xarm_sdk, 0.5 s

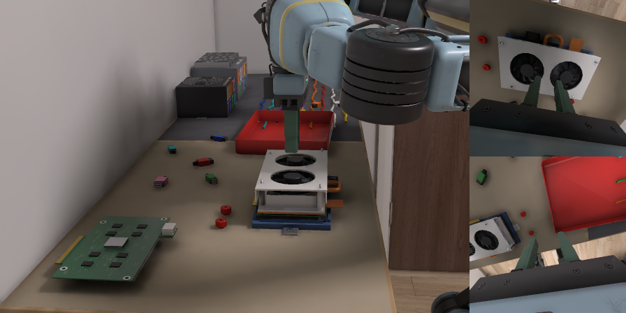R 447 -164 166, 0 0 -100, -18 -98 0, 39. L 480 78 111, 0 0 -100, 15 99 0, 26. Base. Camera 537 1070 409, 4 -95 -31, -100 -3 -4
right.set_servo_cartesian([446.6, -164.3, 165.6, 179.9, -0.3, -10.3])
right.set_gripper_position(304)
left.set_servo_cartesian([479.8, 78.5, 110.8, 179.8, -0.1, 171.2])
left.set_gripper_position(203)
base.move(0.0, 0.0, 0.0)

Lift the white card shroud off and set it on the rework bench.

right.set_servo_cartesian([447.2, -167.2, 167.0, 179.9, -0.3, -6.8])
left.set_servo_cartesian([476.8, 77.5, 103.8, 179.8, -0.4, 173.5])
